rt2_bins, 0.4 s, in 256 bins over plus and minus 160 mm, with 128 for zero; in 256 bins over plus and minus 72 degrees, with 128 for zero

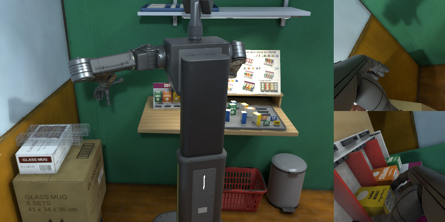R 662 -65 81, 51 0 -86, 17 98 10, 31, tips 13 10 105, 13 70 105, 5 37 53, -8 36 47, -18 35 43. L 342 430 181, 0 0 -100, -90 -43 0, 81, tips 13 10 103, 18 -89 104, 3 -90 105, -11 -90 102, -24 -88 86. Base. Camera -1270 405 802, 90 -19 -40, -20 -98 0

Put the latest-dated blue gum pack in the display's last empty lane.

0 127 128 137 128 128 128 155 128 128 128 128 128 128 128 128 128 128 128 128 128 128 128 128 128 128 128 128 128 0 128 128 128 128 128 128 128 128 128 128 128 128 128 128 128 128 128 128
